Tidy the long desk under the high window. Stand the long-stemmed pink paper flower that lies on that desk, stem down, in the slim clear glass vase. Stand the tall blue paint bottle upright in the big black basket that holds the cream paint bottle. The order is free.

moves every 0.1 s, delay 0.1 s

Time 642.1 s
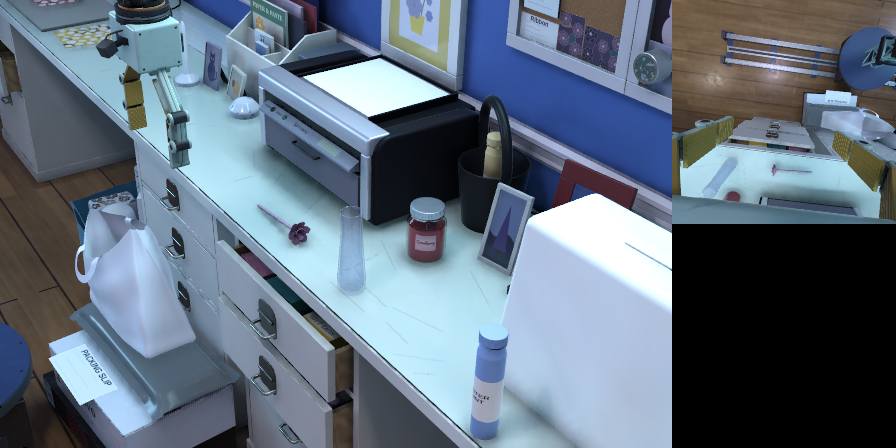C530 R418678621500600500446500584176e340513659

hold
B500496501
B500487504
B500475507
B500463510
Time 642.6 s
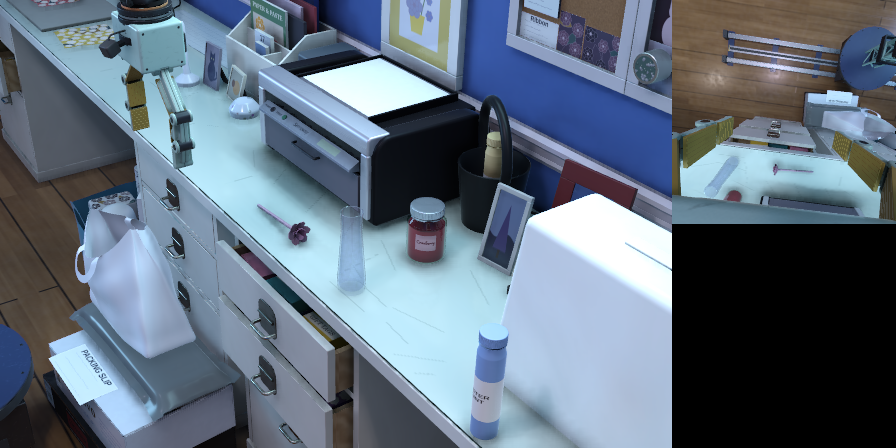C530 R423678618500600499445501583176e343513655

B500453513
B499446515
B498442516
B498441516
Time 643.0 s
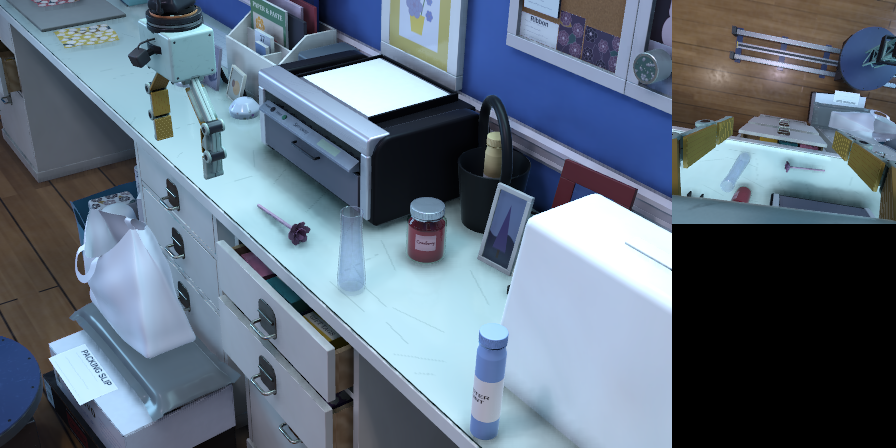C530 R436678607500600500442500581176e357513641

B497443516
B497448514
B497455512
B497465510
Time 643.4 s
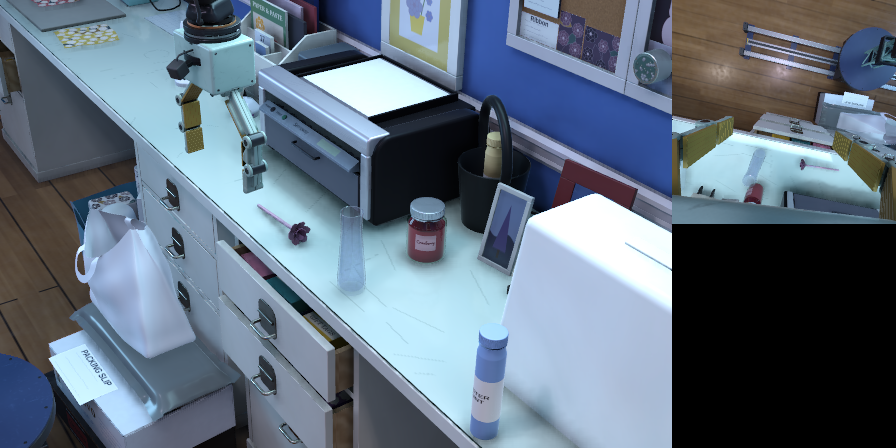C530 R452679596500600500438500579176e371513626

B498477507
B499489503
hold
hold
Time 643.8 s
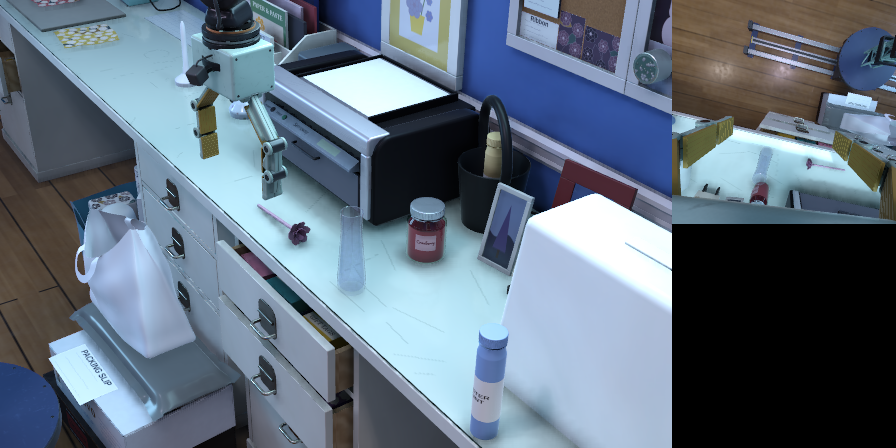C530 R456678593500600500437500578176e375513621

hold
hold
hold
R504500497499498500460
R510500492498495500460
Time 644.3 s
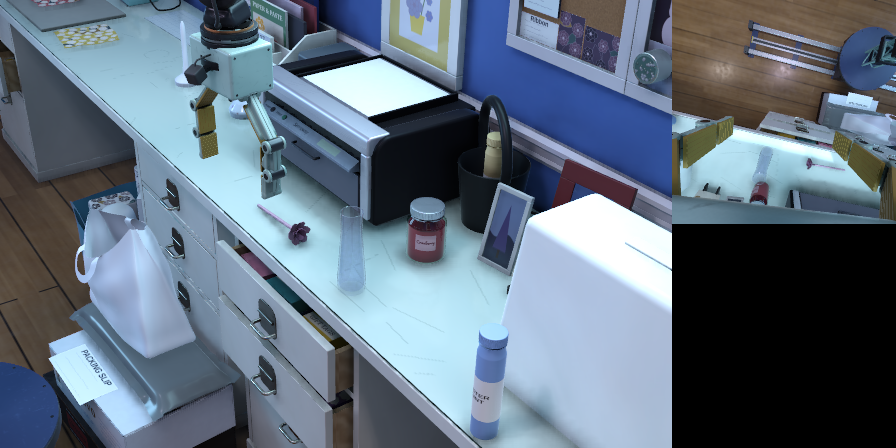C530 R456678593500600500437500578176e375513622

R518501486497490500460
R525501481495487500460
R529502478494485500460
R532502477493483500460
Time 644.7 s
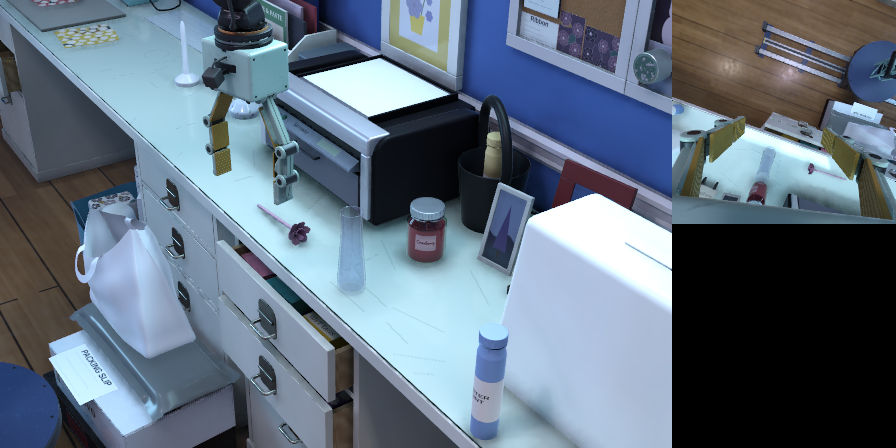C530 R465679586500600495425503566129e381519620

R533501475493483499460
R533501475493483499460
R532501475493482499469
R534502475492482499500
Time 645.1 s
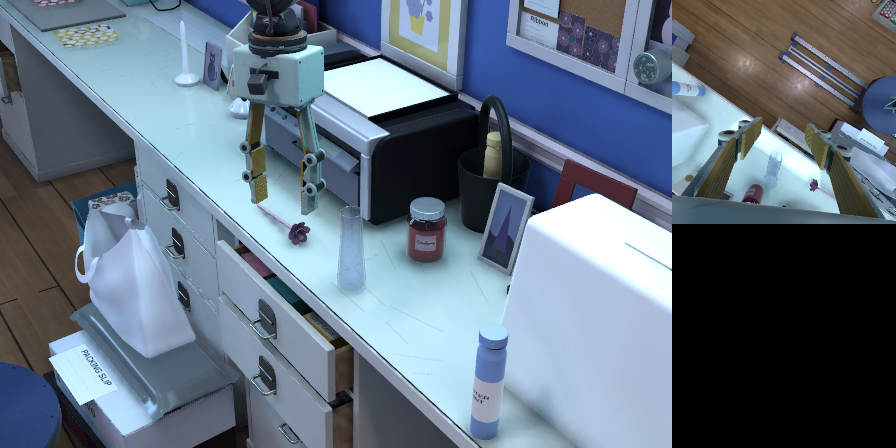C530 R481679574502599486409507541064e389527617

R534502475492483498500
R533501475492483498500
R533500475492482498500
R533501476493482498500
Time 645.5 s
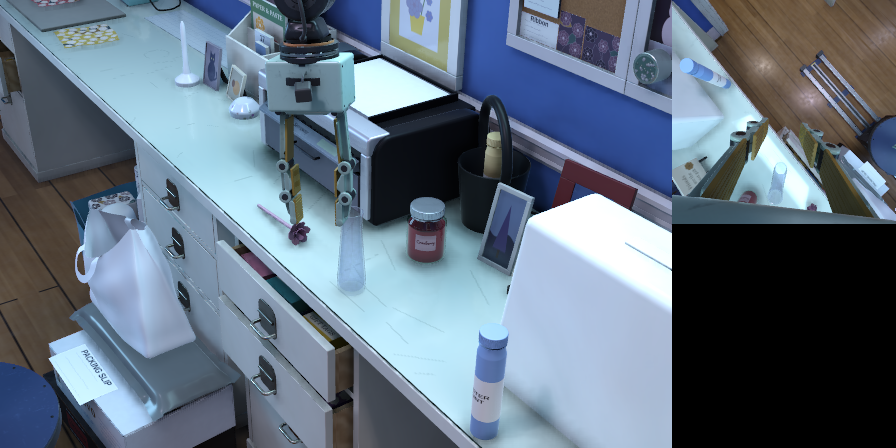C530 R494679565506597478402510518062e395535615

R533501475493482498500
R533501475492482498500
R534501475492482498500
R533501475492483498500
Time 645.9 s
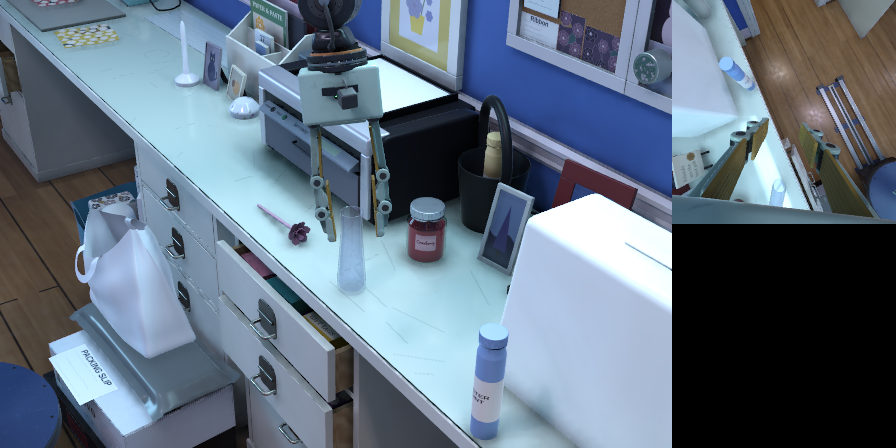C530 R510680553513595472401510487062e401543612

R533502474493483498500
R533502474493482498500
R534503474492482498500
R534504474492482498500
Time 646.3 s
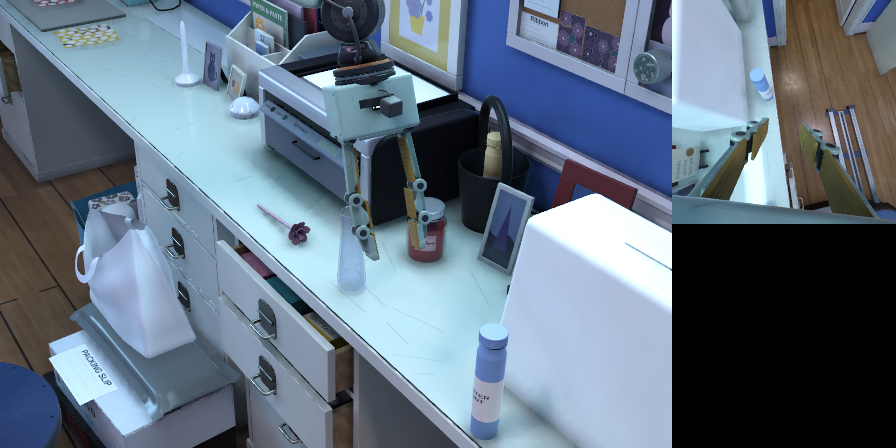C530 R522681543520593468407508464062e406553607

R534508474493482497500
R534512473493482497500
R534518473493482498500
R533522474493483498500
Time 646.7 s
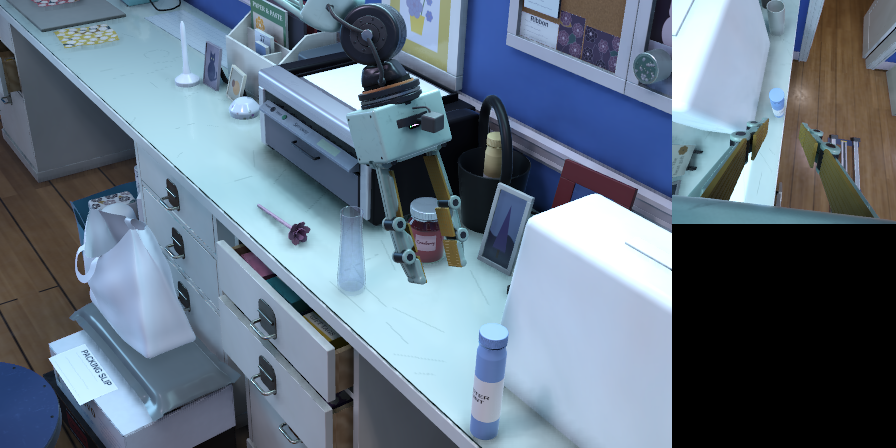C530 R537684532529590467420503440062e412567601

R527521477494487497500
R519515484495490497500
R510507492
R503502497
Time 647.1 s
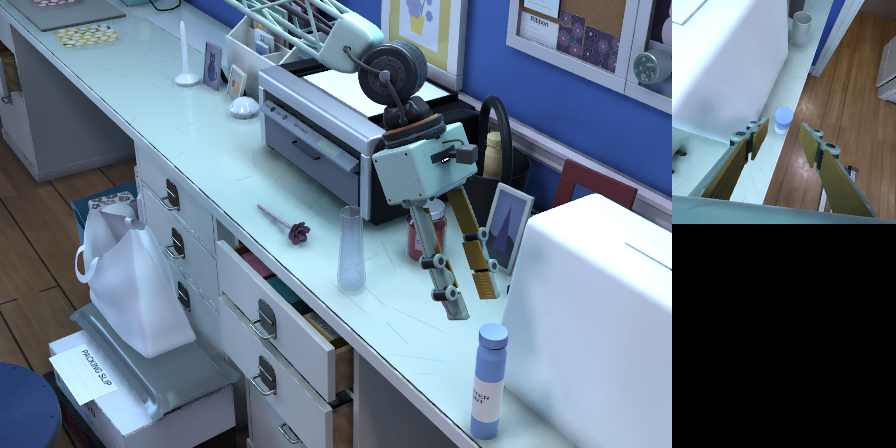C530 R547692524535588467432499427062e416579596

hold
hold
R503509497500500499495
R507516495
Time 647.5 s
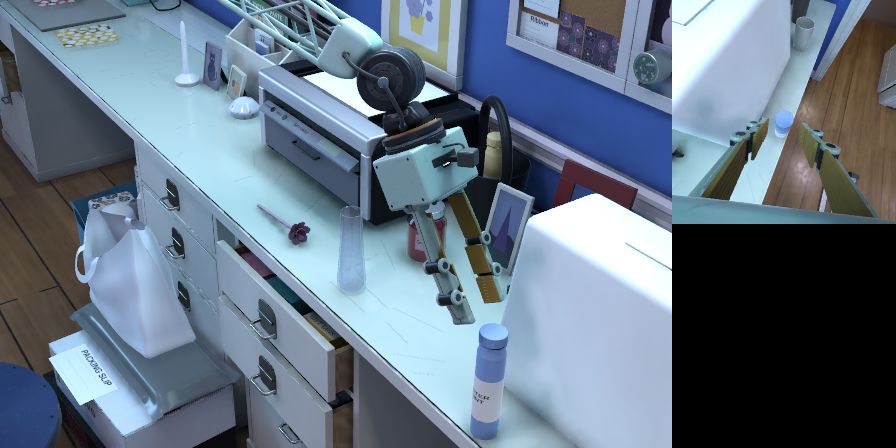C530 R547693523536587466432500426062e416579596

R508521493
R507518494
R506515494
R506513495
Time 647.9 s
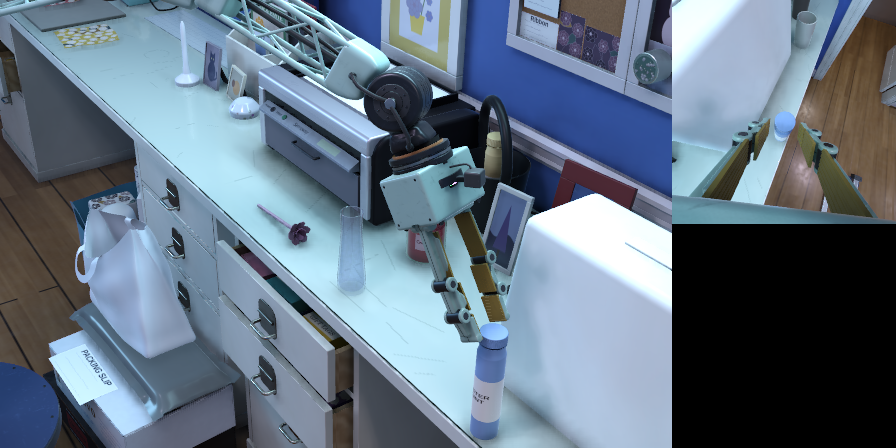C530 R551701521536587466432500427057e418589594

R504508497
R501502499
hold
R500500500500500500480
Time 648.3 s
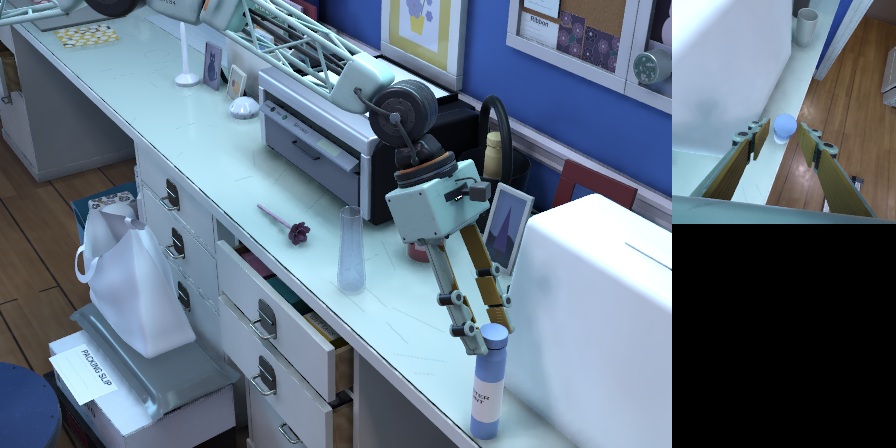C530 R552703520537587466432500427057e419591593

hold
hold
hold
hold
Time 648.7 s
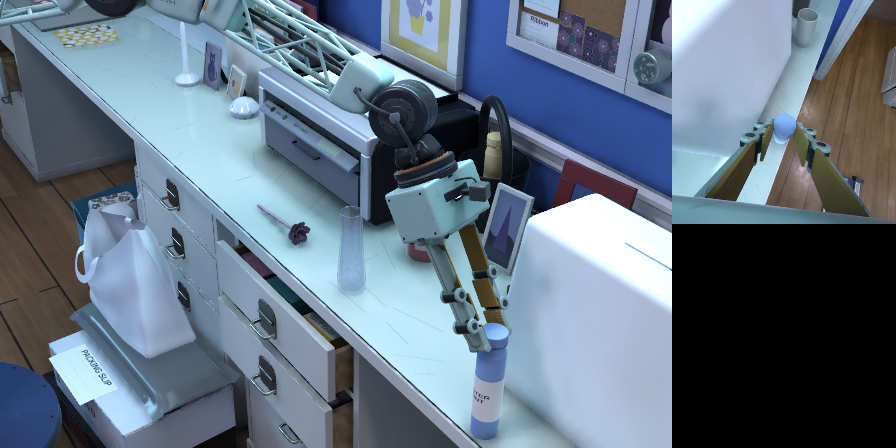C530 R552703520537587466432500427039e419591593

hold
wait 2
R499485502
R497469505500499500500
R492457517500498500500
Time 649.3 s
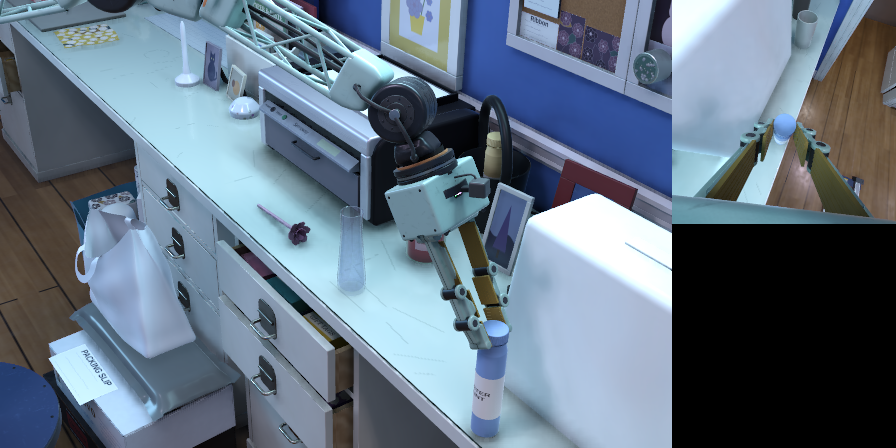C530 R551698521537586466433500426039e418586594

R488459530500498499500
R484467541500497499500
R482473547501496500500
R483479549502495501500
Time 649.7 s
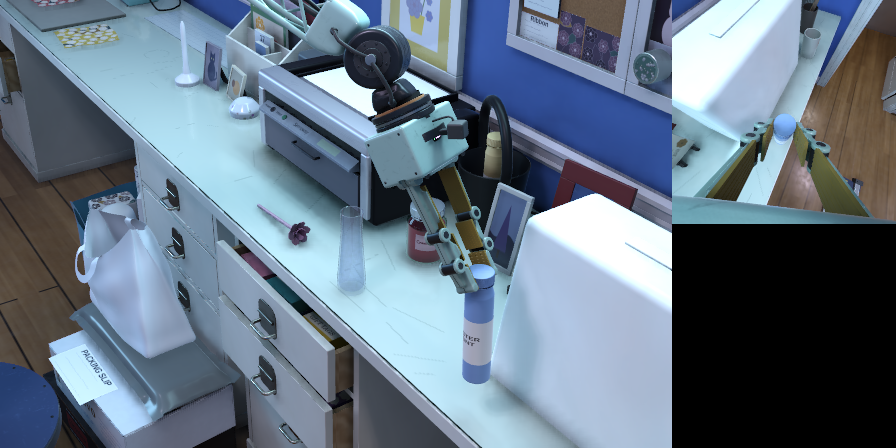C530 R544682540543584468437502422039e410561604

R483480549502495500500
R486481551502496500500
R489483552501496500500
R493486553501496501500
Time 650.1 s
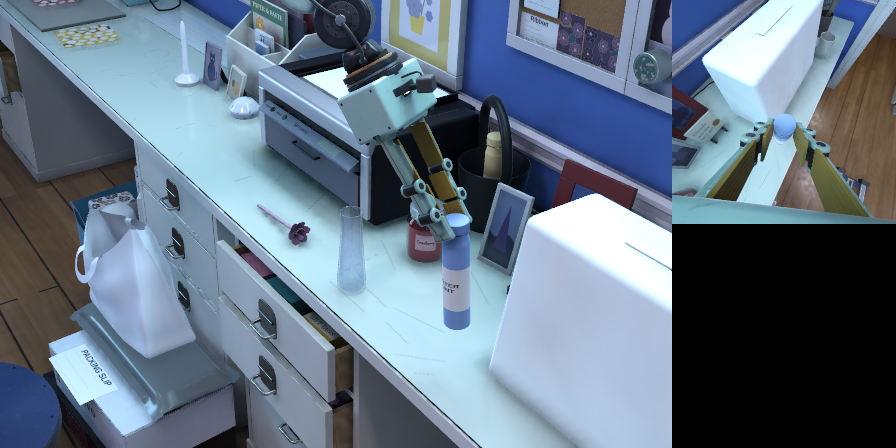C530 R539675559547583471442504418040e403544615

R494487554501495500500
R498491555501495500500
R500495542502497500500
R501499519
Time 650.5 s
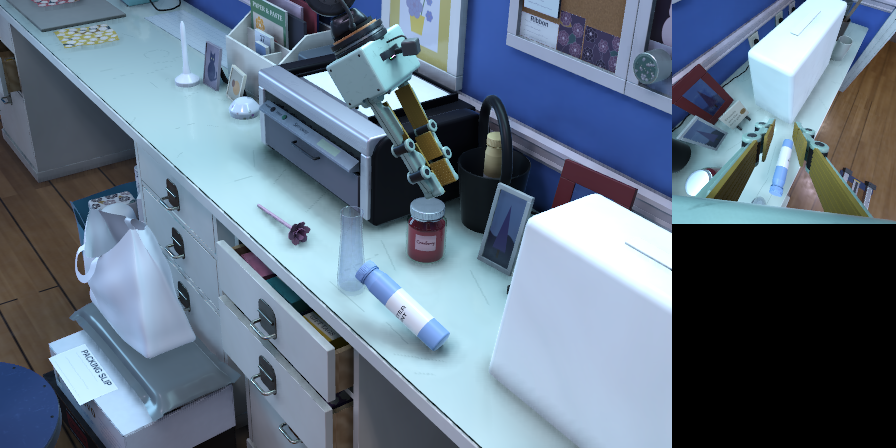C530 R537670581550582474447505415037e399535626

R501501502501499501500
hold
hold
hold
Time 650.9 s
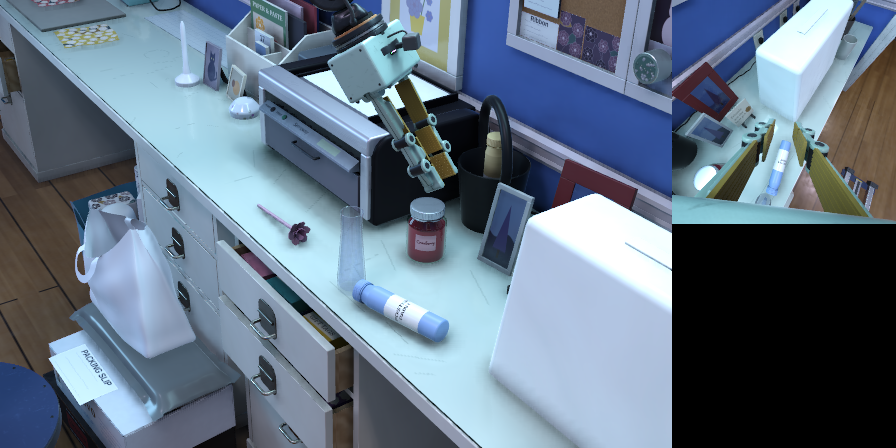C530 R538670582550583475448505415037e399536627

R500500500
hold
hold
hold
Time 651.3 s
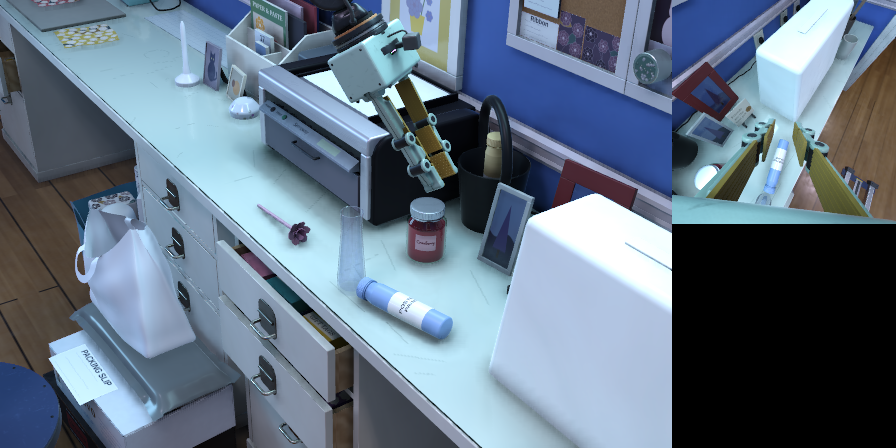C530 R538670582550583475448505415037e399536626

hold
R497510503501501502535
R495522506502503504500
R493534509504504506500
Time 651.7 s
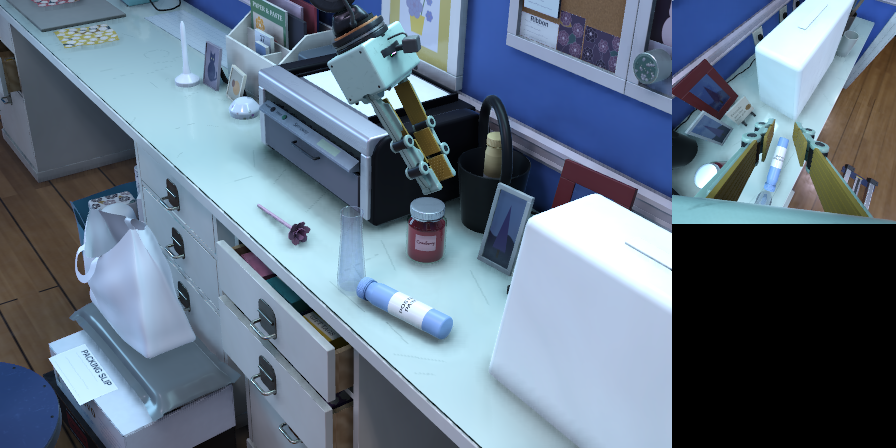C530 R536675583547585475446505416048e401538627

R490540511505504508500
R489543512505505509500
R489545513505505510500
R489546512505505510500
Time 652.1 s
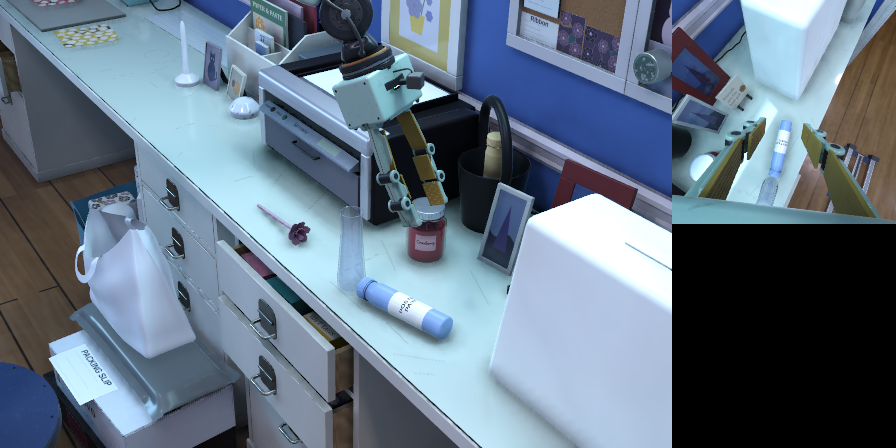C530 R532693589533592479439504420072e409548627

R488545511505505509500
R489546511505504508500
R490546511504503507500
R493545509503503506500
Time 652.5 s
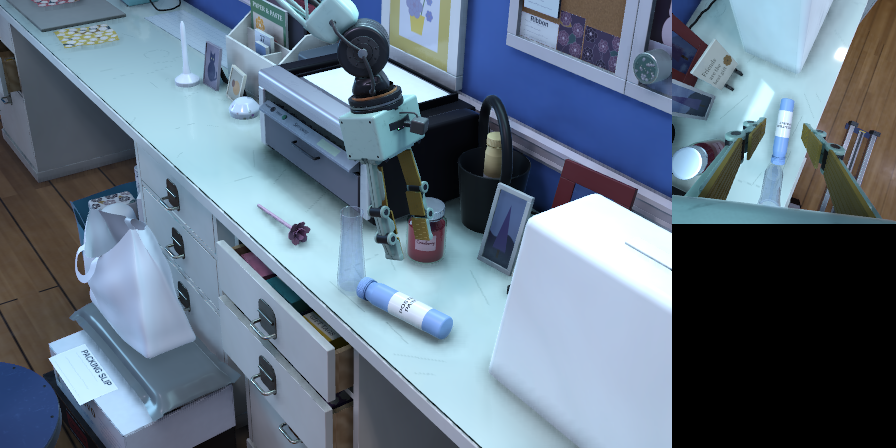C530 R527713593520597483434501425072e417562627

R494543507503502504500
R496535504502501502500
R497524503501501501500
R498511502
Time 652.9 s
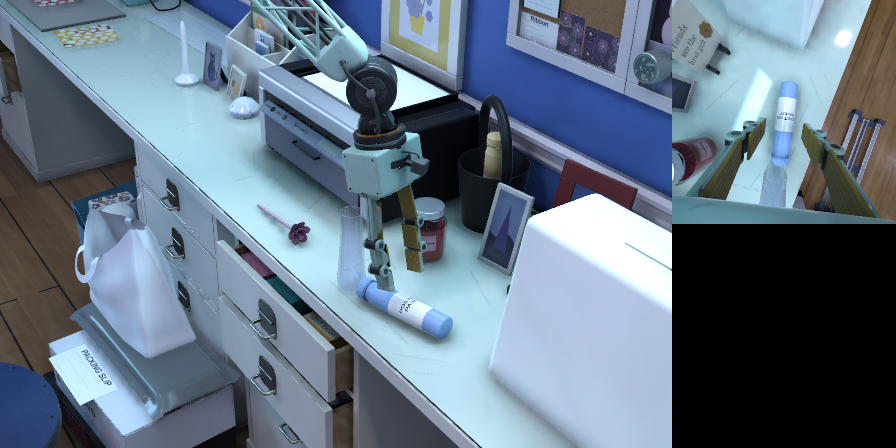C530 R525729595515598486432500427072e422572626

hold
R500500500
hold
hold
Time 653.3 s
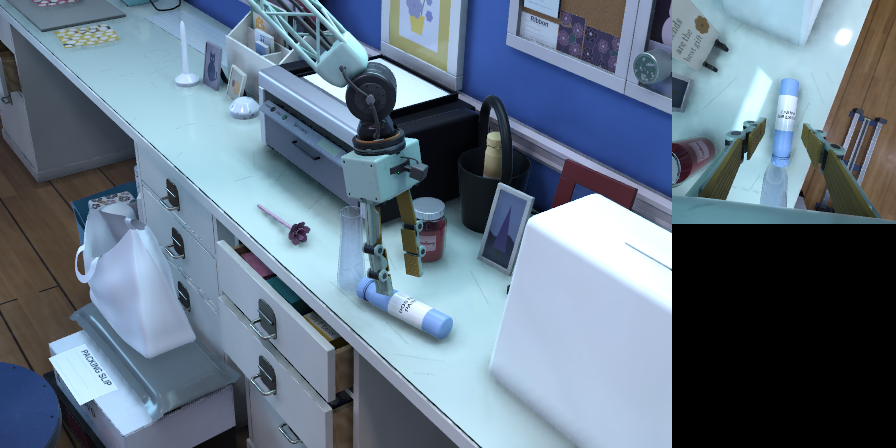C530 R525730596515598486432500427072e422573626

hold
R500509500500500500490
R499519499
R500525499
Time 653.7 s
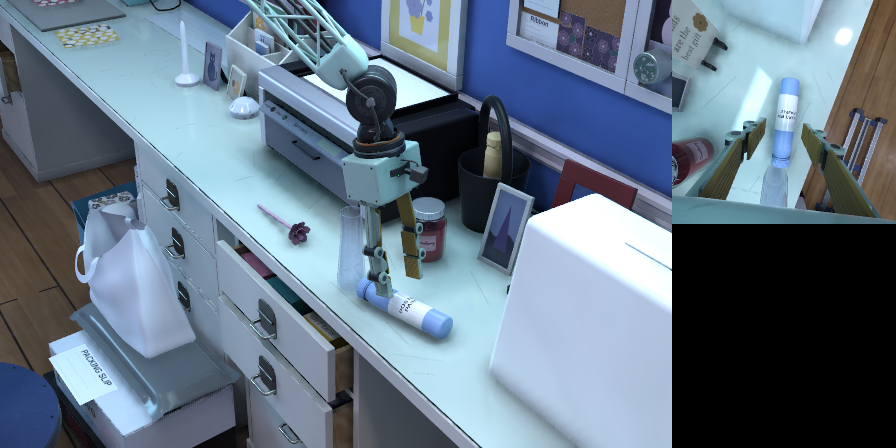C530 R525735595515598486432500427062e423575626

R500522499
R500520500
R500516500
R500509500
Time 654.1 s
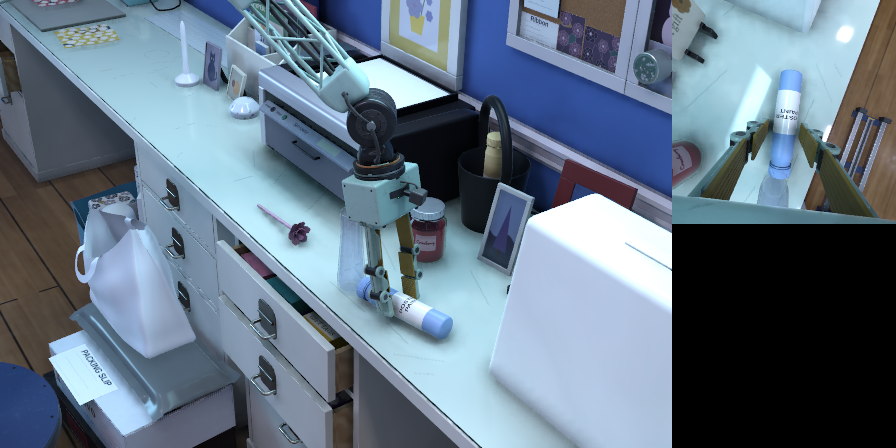C530 R525743595515598486432500427062e426581625

hold
hold
R500499500500499500476
hold
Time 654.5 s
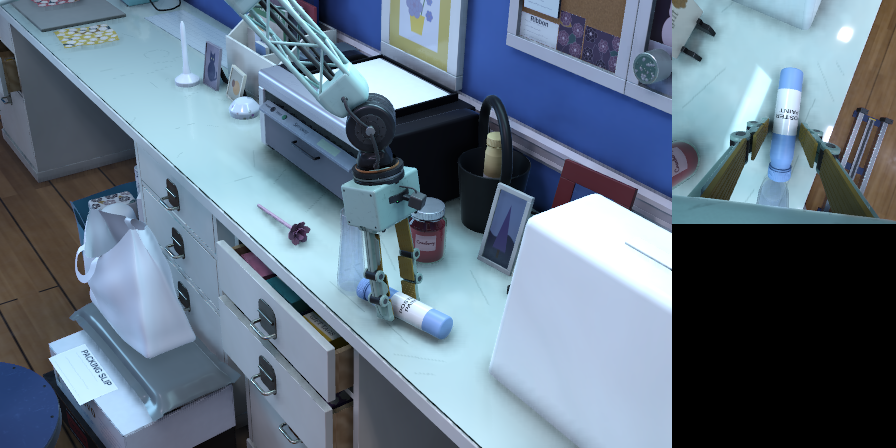C530 R525743595515598486432500426062e426582625

hold
hold
hold
hold
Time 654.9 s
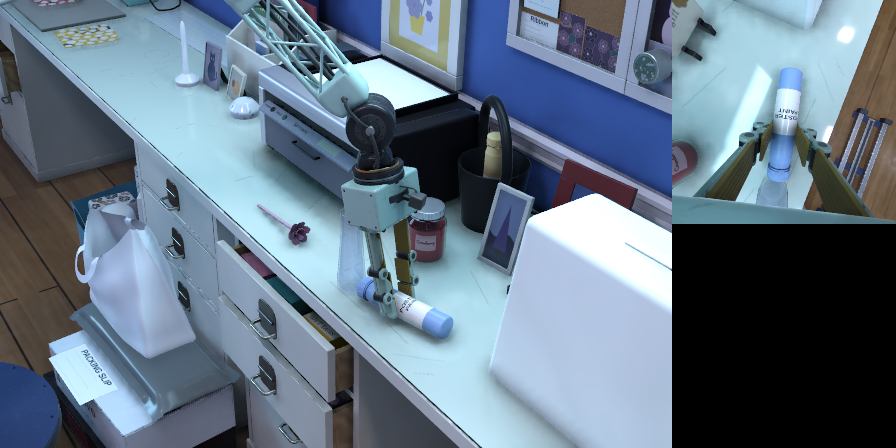C530 R525743595515598486433500426042e426582625

hold
R500500500500500500495
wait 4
R503485498
R505471496502501500500
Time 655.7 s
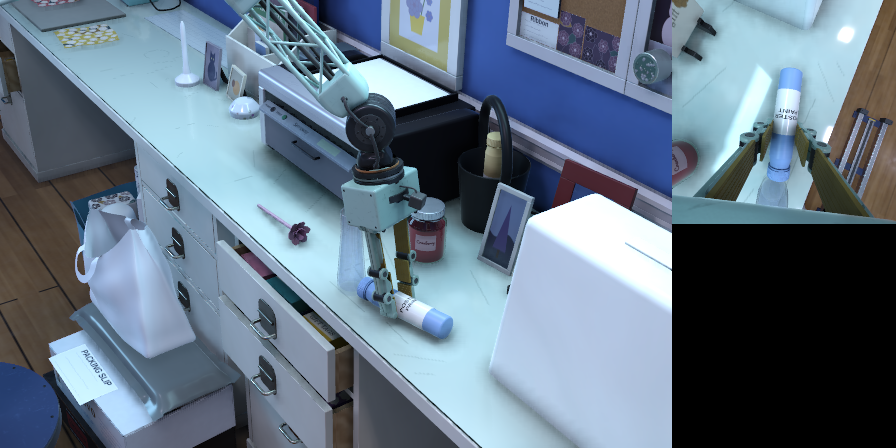C530 R525742595515598486433500426041e425581625

R504464494507505501500
R503470494513509501500
R502478495516510501500
R501484496517510501500
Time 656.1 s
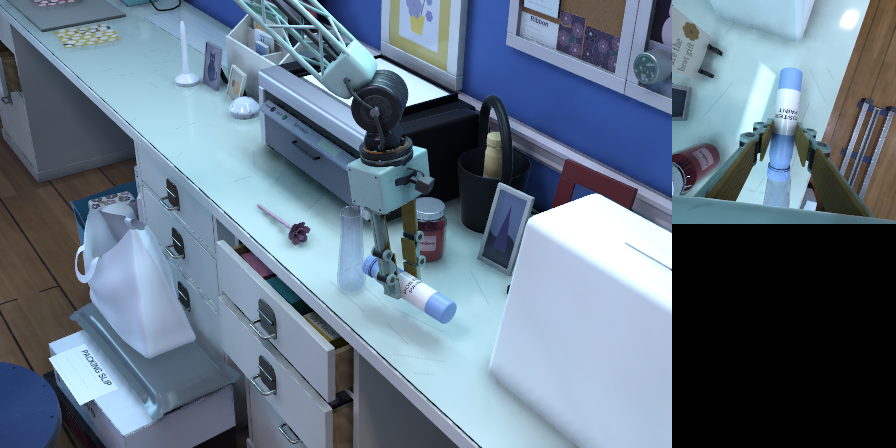C530 R527728593513599499425509435041e422577618

R500489496517511501500
R500489496517511501500
R500487496517510501500
R501489496517510501500
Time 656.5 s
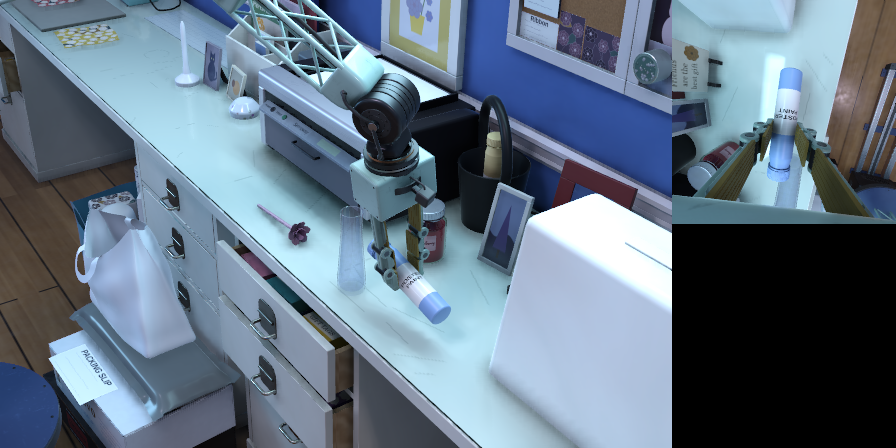C530 R527724591512597521415520451041e421581607

R500491497518511501500
R500492497517511501500
R500492497517511501500
R500494496517511501500
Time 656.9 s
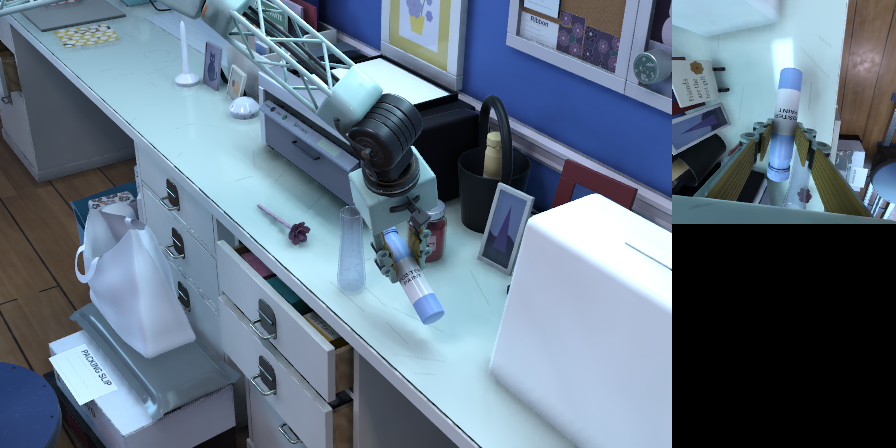C530 R527720590514590541408528471041e419588596

R501495496518511501500
R501495496517511501500
R500497497517511501500
R501497497517511500500
